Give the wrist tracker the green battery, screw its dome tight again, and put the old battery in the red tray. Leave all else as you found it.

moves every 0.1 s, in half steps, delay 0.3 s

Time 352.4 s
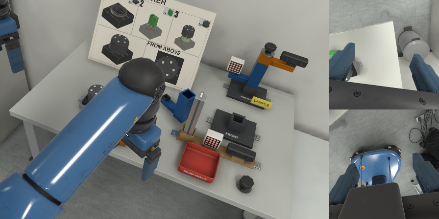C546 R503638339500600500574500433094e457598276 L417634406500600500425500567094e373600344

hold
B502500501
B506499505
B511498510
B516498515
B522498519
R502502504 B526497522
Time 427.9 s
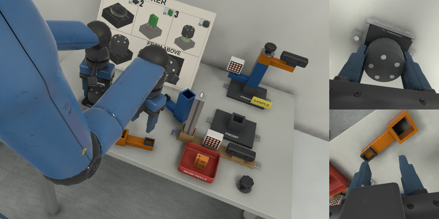C546 R511664389500600501423499563050e478602316 L473674422500600500404500530058e414587376

L500500500500608500500
L500500500500610500500
L500500500500608500500
L500500500500608500500
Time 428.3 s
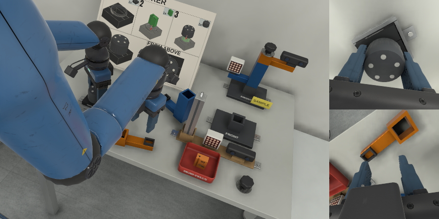C546 R511664389500600501423499563050e478602316 L473674422500600500458500591058e414587376

L500500500500608500500
L500500500500608500500
L500500500500608500500
L500500500500608500500
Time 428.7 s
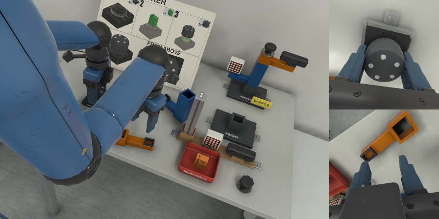C546 R511664389500600501423499563050e478602316 L473674422500600500539500592058e414587376

L500500500500608500500
L500500500500610500500
L500500500500608500500
L500500500500608500500
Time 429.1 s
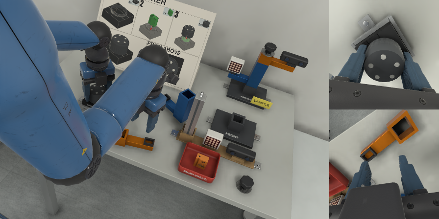C546 R511664389500600501423499563050e478602316 L473674422500600500594500533058e414587376

L500500500500584500500
L500500500500538500500
L500500500500508500500
hold
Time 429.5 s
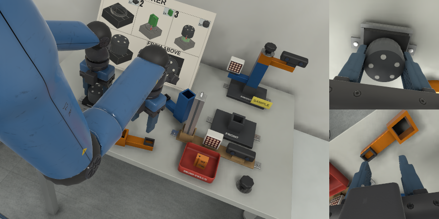C546 R511664389500600501423499563050e478602316 L473674422500600500587500451058e414587376

hold
L500500500500500500510
hold
hold
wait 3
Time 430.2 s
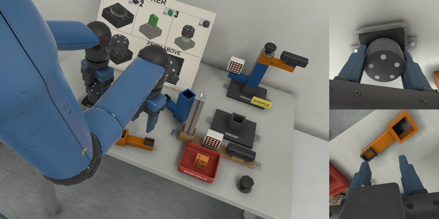C546 R511664389500600501423499563050e478602316 L473674422500600500578500437058e414587376

L498498499500476500500
L498498499500432500500
L500500500500400500500
L500500500500392500500
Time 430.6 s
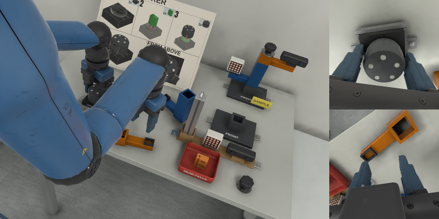C546 R511664389500600501423499563050e478602316 L473674422500600500578500437068e414587376

L500498500500392500500
L500500500500392500500
L500500500500392500500
L498500499500392500500
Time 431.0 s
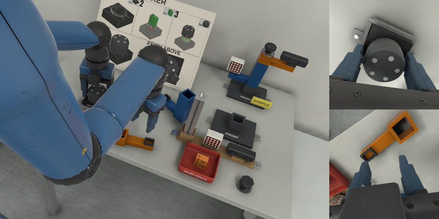C546 R511664389500600501423499563050e478602316 L473674422500600500600500499068e414587376

L498498499500392500500
L500498500500392500500
L500500500500392500500
L501500498500392500500
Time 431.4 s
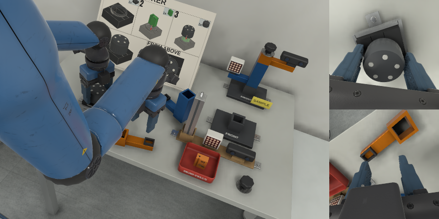C546 R511664389500600501423499563050e478602316 L473674422500600500568500573068e414587376

L501500498498392499500
L500498500498392499500
L497498500499392502500
L498500499499394502500
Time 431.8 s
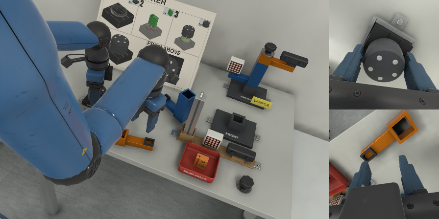C546 R511664389500600501423499563050e478602316 L473674422500600500491500600068e414587376

L500500500500392500500
L500500500500392500500
L500500500500392500500
L500498500500392500500
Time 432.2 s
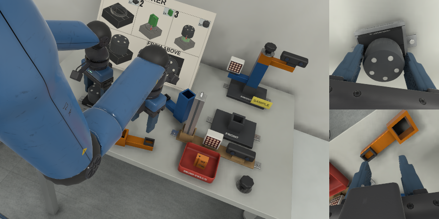C546 R511664389500600501423499563050e478602316 L473674422500600500420500560068e414587376

L500498500500392500500
L500500500500392500500
L500500500500392500500
L500500500500392500500
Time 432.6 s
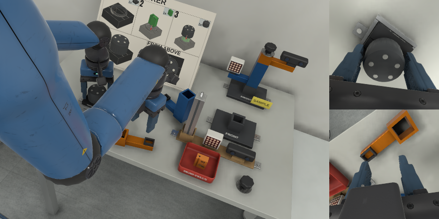C546 R511664389500600501423499563050e478602316 L473674422500600500402500481068e414587376

L500500500500392500500
L500498500500392500500
L501498498500392500500
L500500497500392500500
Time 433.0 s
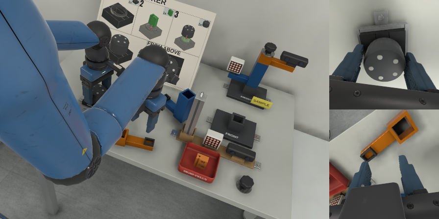C546 R511664389500600501423499563050e478602316 L473674422500600500449500414068e414587376

L498500499500416500500
L500500500500460500500
L500500500
hold
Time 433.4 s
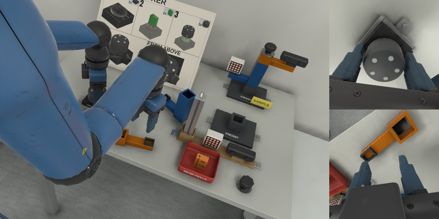C546 R511664389500600501423499563050e478602316 L473674422500600500529500404068e414587376

hold
L500498500500500500460
L500498500500500500460
L500500500500500500460
hold
L498500499500500500490
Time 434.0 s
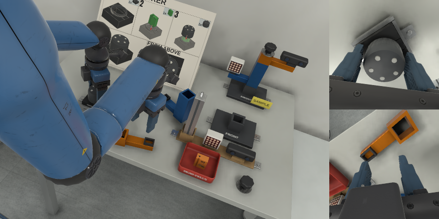C546 R511664389500600501423499563050e478602316 L473674422500600500546500411068e414587376

L498500499500500500490
L500500500500526500490
L500500500500570500500
L500500500500598500500
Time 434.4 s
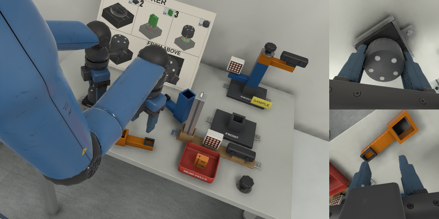C546 R511664389500600501423499563050e478602316 L473674422500600500546500411059e414587376

L500500500500606500500
L500500500500608500500
L500500500500608500500
L500500500500608500500
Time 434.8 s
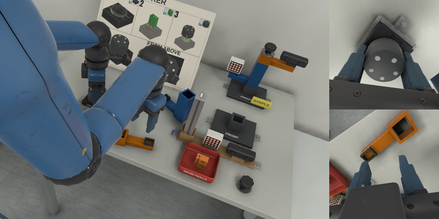C546 R511664389500600501423499563050e478602316 L473674422500600500502500400059e414587376

L500500500500608500500
L500500500500610500500
L500500500500608500500
L500500500501608498500
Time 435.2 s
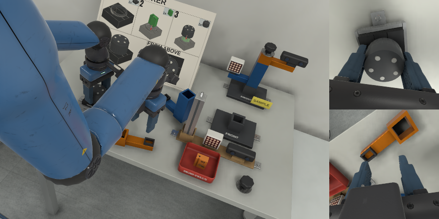C546 R511664389500600501423499563050e478602316 L473674422500600500427500432059e414587376

L500500500501608498500
L500500500500608500500
L500500500500610500500
L500500500500608500500
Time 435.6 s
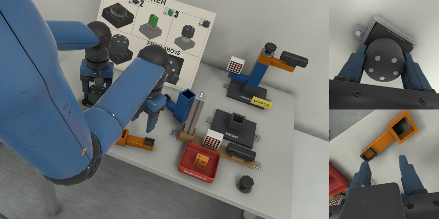C546 R511664389500600501423499563050e478602316 L473674422500600500400500509058e414587376

L500500500500608500500
L500500500500608500500
L500500500500608500500
L500500500500608500500
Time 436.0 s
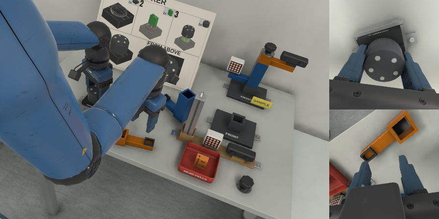C546 R511664389500600501423499563050e478602316 L473674422500600500440500580058e414587376

L500500500500610500500
L500500500500608500500
L500500500500608500500
L500500500500608500500
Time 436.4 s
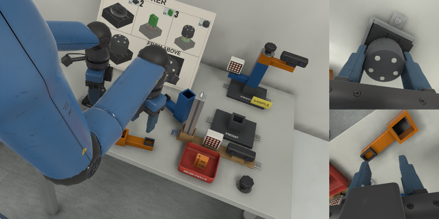C546 R511664389500600501423499563050e478602316 L473674422500600500519500598058e414587376

L500500500500608500500
L500500500500608500500
L500500500500608500500
L500500500500608500500
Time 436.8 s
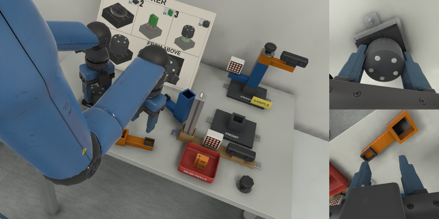C546 R511664389500600501423499563050e478602316 L473674422500600500586500551058e414587376

L500500500500608500500
L500500500500584500500
L500500500500538500500
L500500500500510500500
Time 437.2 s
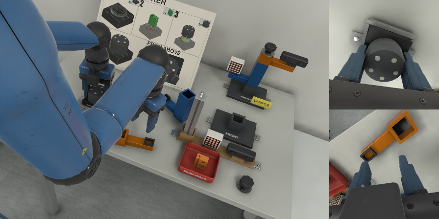C546 R511664389500600501423499563050e478602316 L473674422500600500596500471058e414587376

hold
hold
L500500500500498500510
hold
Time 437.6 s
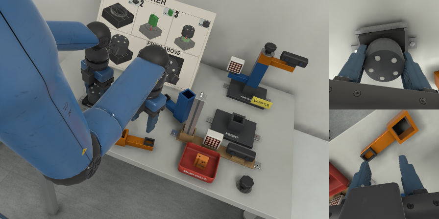C546 R511664389500600501423499563050e478602316 L473674422500600500578500437058e414587376

hold
hold
L500498500500478500500
L498498499500438500500
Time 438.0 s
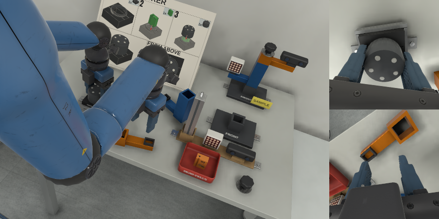C546 R511664389500600501423499563050e478602316 L473674422500600500578500437064e414587376

L498500499500412500500
L500500500500406500500
L500498500500404500500
L500500500500404500500
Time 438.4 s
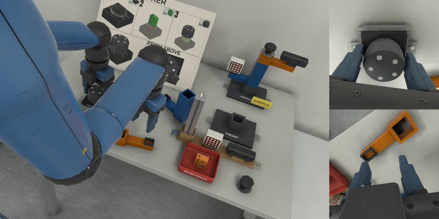C546 R511664389500600501423499563050e478602316 L473674422500600500590500456068e414587376

L500500500499404502500
L500498500500404500500
L500500500500402500500
L498500499500404500500
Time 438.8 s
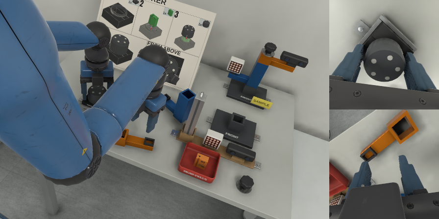C546 R511664389500600501423499563050e478602316 L473674422500600500596500528068e414587376

L500498500500426500500
L498500499500466500500
L500500500500492500500
hold
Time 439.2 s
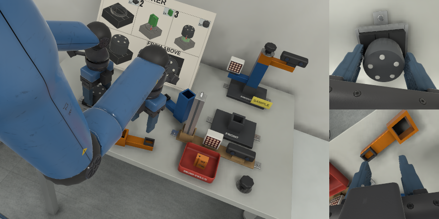C546 R511664389500600501423499563050e478602316 L473674422500600500551500586068e414587376

hold
L500498500500500500460
L500498500500500500460
L500500500500500500460
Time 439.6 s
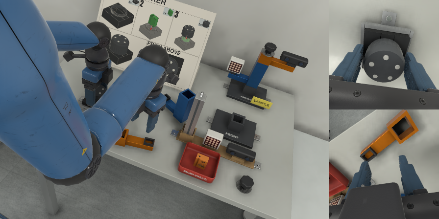C546 R511664389500600501423499563050e478602316 L473674422500600500537500593068e414587376

L500500500500500500460
L500500500500500500490
L500500500500500500490
L500500500500522500490
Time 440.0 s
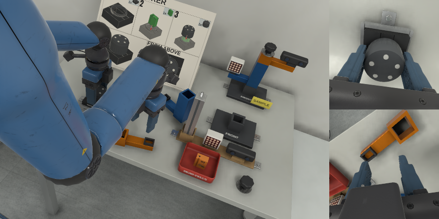C546 R511664389500600501423499563050e478602316 L473674422500600500537500593059e414587376

L500500500500562500500
L500500500500590500500
L500500500500596500500
L500500500500596500500
L500500500500596500500
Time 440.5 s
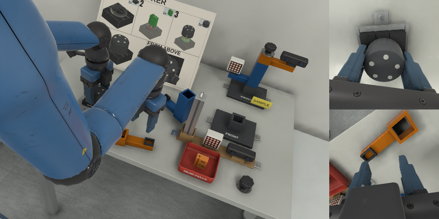C546 R511664389500600501423499563050e478602316 L473674422500600500564500577059e414587376

L500500500500578500500
L500500500500550500500
L500500500500530500500
L500500500500524500500
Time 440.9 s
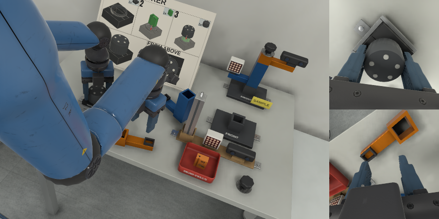C546 R511664389500600501423499563050e478602316 L473674422500600500599500515059e414587376

L500500500500524500500
L500500500500524500500
L500500500500524500500
L500500500500526500500
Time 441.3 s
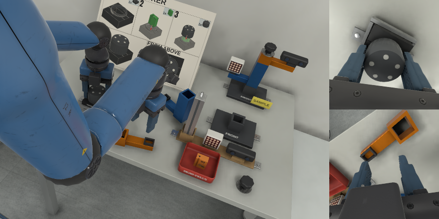C546 R511664389500600501423499563050e478602316 L473674422500600500600500492059e414587376

L500500500500496500500
hold
hold
hold
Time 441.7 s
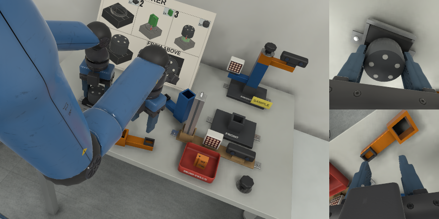C546 R511664389500600501423499563050e478602316 L473674422500600500598500482059e414587376

hold
L500500500500500500521
hold
hold
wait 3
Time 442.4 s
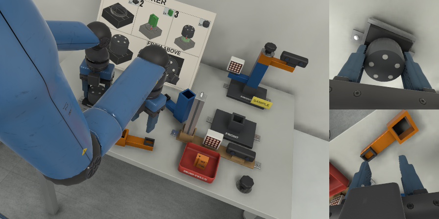C546 R511664389500600501423499563050e478602316 L473674422500600500599500486059e414587376

L500484500
L500452500
L498424499
L498414499
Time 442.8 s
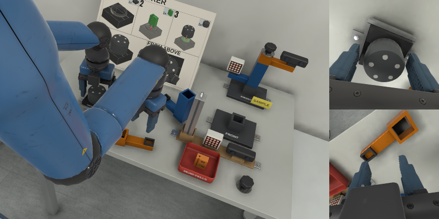C546 R511664389500600501423499563050e478602316 L473674422500600500599500486080e414587376

L498422499
L500440500
L500460500
L500482500
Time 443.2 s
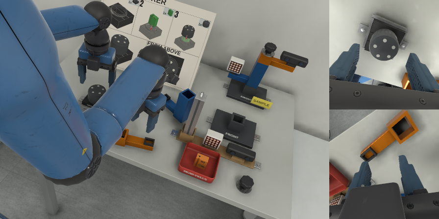C546 R511664389500600501423499563050e478602316 L473658422500600500599500486080e411590373

L500496500
hold
hold
hold
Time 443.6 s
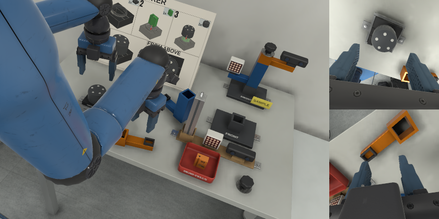C546 R511664389500600501423499563050e478602316 L473651422500600500599500486080e410591373

hold
hold
hold
hold
